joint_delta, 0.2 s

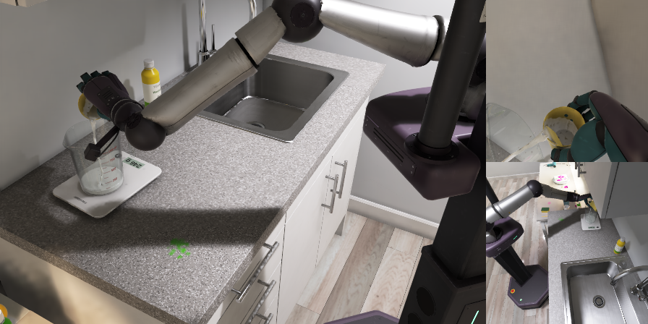R joints -74 78 17 49 58 -71 -74, 376 709 1128, 81 9 -58, 47 49 73, 54, tips 15 11 125, 21 81 125, 4 80 125, -12 74 122, -28 76 109. Torso joints 882. Camera -606 659 1642, 78 -23 -59, -28 -96 1

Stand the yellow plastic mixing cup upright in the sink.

R521476526521519525524485t501518498i500489499m500495499r500500500l500500500
